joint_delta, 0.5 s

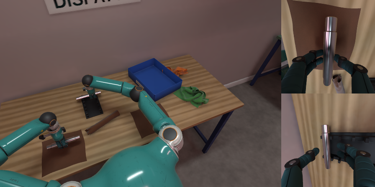R joints 109 31 -63 60 59 -85 -121, 716 -60 94, 46 -8 -88, -87 14 -47, 45, tips 0 -32 145, 12 31 147, -12 31 146. L joints 120 79 -90 118 -79 78 55, 453 214 70, 4 -1 -100, 99 -15 4, 23, tips 0 22 145, 12 -18 146, -12 -18 146. Torso joints 411. Base. Camera -181 104 977, 58 -37 -72, -53 -85 1

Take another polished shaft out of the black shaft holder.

R507443492403487543471501t500500500i500501500m500501500 L473550493561492491502485t500473487i500524489m500521490
